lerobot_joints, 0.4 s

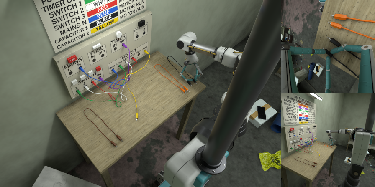R joints 68 73 -72 86 96 -109 27, 395 -554 -8, -50 12 -86, 84 -20 -51, 18, tips 0 -15 168, 14 8 167, -14 8 167. Torso joints 287. Base. Camera -17 295 1036, 44 -41 -80, -66 -75 1
{"j1.pos": 67.7, "j2.pos": 73.2, "j3.pos": -71.7, "j4.pos": 86.1, "j5.pos": 95.9, "j6.pos": -109.3, "j7.pos": 26.8, "grip.pos": 11, "thumb_x.pos": 0.0, "thumb_y.pos": -15.0, "thumb_z.pos": 167.7, "index_x.pos": 13.8, "index_y.pos": 7.5, "index_z.pos": 167.5, "middle_x.pos": -14.0, "middle_y.pos": 8.2, "middle_z.pos": 167.2, "t1.pos": 286.5, "forward.pos": 0.0, "left.pos": 0.0, "turn_left.pos": 0.0}

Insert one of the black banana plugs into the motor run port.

{"j1.pos": 67.0, "j2.pos": 72.9, "j3.pos": -71.9, "j4.pos": 85.4, "j5.pos": 95.8, "j6.pos": -108.4, "j7.pos": 26.7, "grip.pos": 5, "thumb_x.pos": 0.0, "thumb_y.pos": -11.4, "thumb_z.pos": 167.7, "index_x.pos": 8.6, "index_y.pos": 4.7, "index_z.pos": 167.3, "middle_x.pos": -12.7, "middle_y.pos": 6.9, "middle_z.pos": 167.2, "t1.pos": 286.4, "forward.pos": 0.0, "left.pos": 0.0, "turn_left.pos": 0.0}
